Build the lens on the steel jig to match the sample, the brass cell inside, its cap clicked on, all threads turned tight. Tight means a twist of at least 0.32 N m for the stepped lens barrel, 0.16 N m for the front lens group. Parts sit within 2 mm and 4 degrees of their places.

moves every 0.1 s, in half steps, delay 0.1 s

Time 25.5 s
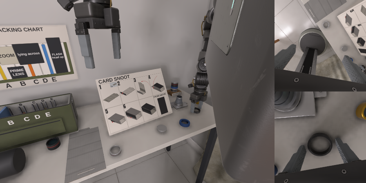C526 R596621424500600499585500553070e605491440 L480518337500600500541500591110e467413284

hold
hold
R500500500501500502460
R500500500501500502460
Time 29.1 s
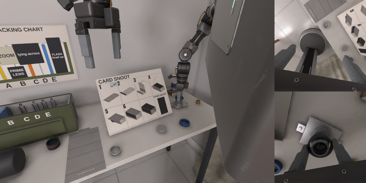C526 R574610444500600499548500588054e604486442 L480518337500600500541500591110e467413284

R500516500
R500508500
R497502499
R498500496
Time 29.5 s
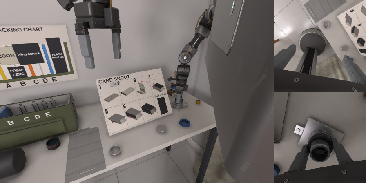C526 R574613444500600500548500588054e602488442 L480518337500600500541500591110e467413284

R502500495
R504502498
R505502502
R503506501
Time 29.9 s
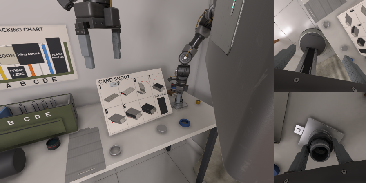C526 R574613444500600500548500588054e603488442 L480518337500600500541500591110e467413284

R500508500
R499512498
R500512500
hold
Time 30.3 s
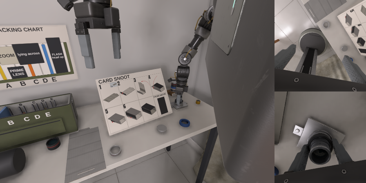C526 R574615444500600500548500588054e601489442 L480518337500600500541500591110e467413284

hold
hold
R499500498500500500522
hold
R500500500
